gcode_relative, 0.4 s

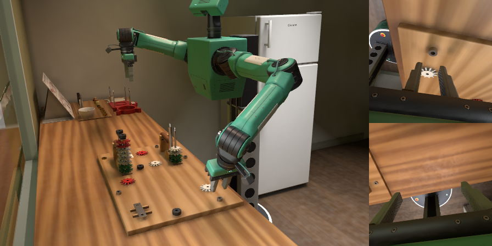R 494 -86 310, 0 0 -100, 0 -100 0, 110. L 371 746 68, 1 -47 -88, 100 6 -1, 31. Base. Camera 768 1620 580, -30 -91 -30, -94 33 -4

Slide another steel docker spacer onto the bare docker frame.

T1 G91 G1 X0.3 Y0.2 Z-0.1
T2 G91 G1 X-0.3 Y2.2 Z-0.5
